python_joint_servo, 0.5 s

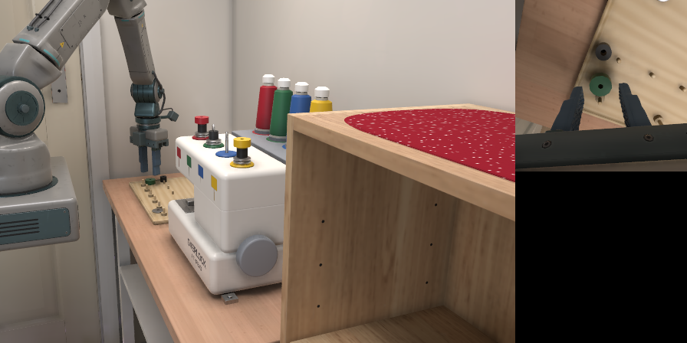R joints -32 41 15 112 -20 29 32, 398 325 753, 0 0 -100, 48 -88 0, 41. Torso joints 449. Camera 114 -1116 1160, 38 88 -27, 92 -39 2
arm.servo_j([-0.559, 0.709, 0.260, 1.963, -0.356, 0.513, 0.567])
arm.gripper.move(0.041)
torso.move(0.449)

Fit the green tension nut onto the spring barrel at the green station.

arm.servo_j([-0.575, 0.748, 0.242, 1.958, -0.370, 0.479, 0.580])
